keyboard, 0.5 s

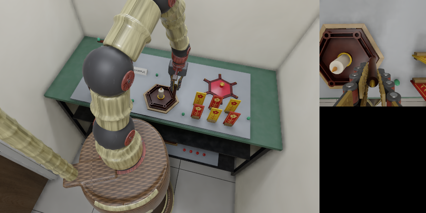R 103 881 692, 0 100 0, 98 0 -21, 16. Base. Camera 1039, 1 84 54, 100 -2 0

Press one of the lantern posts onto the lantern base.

> f12 s2 x16
